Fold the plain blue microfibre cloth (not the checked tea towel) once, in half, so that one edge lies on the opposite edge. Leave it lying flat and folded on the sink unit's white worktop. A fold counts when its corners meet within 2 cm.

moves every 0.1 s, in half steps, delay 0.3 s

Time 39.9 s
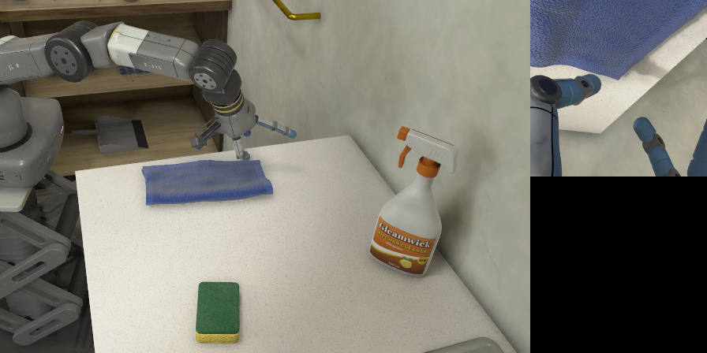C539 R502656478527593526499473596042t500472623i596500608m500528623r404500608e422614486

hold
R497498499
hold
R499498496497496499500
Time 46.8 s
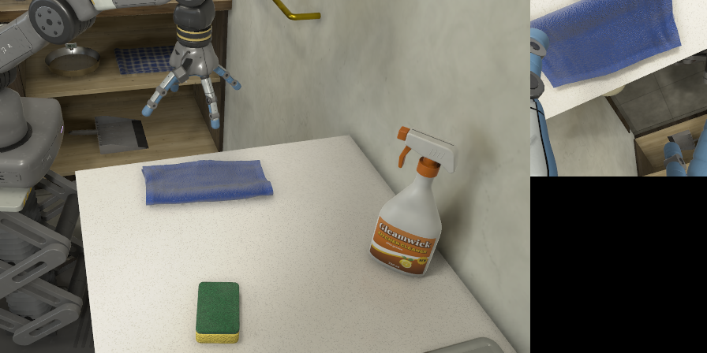C539 R477634473500600500440500580126t500427623i596500608m500573623r404500608e416601490

done
